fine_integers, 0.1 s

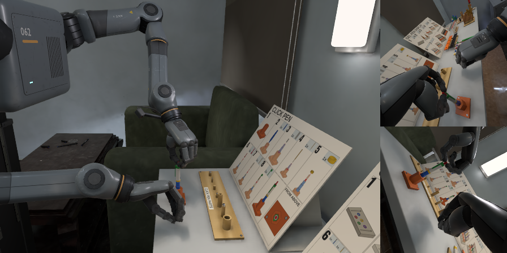R 469 -121 52, 56 -14 -82, 74 52 42, 0, tips 17 41 123, 24 52 124, 6 50 124, -13 51 121. L 476 28 123, -1 -1 -100, -70 71 0, 0, tips 17 -36 108, 25 -56 109, 6 -44 74, -13 -41 67. Base. Camera 503 -678 466, 0 95 -30, 100 1 3
46860,-12105,5176,12829,21991,2300,0,1658,4057,12288,2390,5180,12447,560,5024,12410,-1294,5121,12116,47551,2809,12265,11853,-29002,87,0,1711,-3554,10796,2470,-5562,10938,560,-4369,7446,-1313,-4052,6654,0,0,0

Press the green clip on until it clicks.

46864,-12106,5178,12829,21990,2301,0,1661,4342,12259,2387,4962,12383,560,5022,12338,-1345,5186,12117,47551,2810,12263,11853,-29001,86,0,1710,-3655,10748,2419,-5198,10893,560,-4356,7394,-1325,-3997,6615,3,1,-1
